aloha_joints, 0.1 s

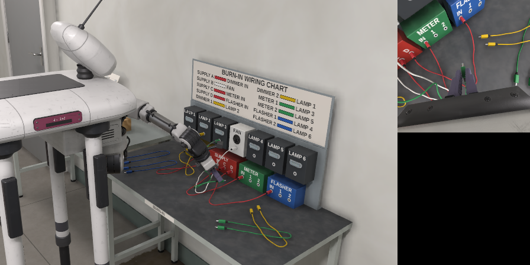R joints -59 107 93 137 -66 -57 -66, 685 -106 111, 53 -23 -82, -40 -92 0, 10. Torso joints 594. Camera -460 -1277 922, 62 70 -35, 76 -65 4
[-1.025, 1.859, 1.625, 2.382, -1.160, -1.003, -1.152, 0.09, 0.594]

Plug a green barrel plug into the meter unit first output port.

[-0.914, 1.867, 1.648, 2.336, -1.102, -1.201, -1.480, 0.00, 0.593]
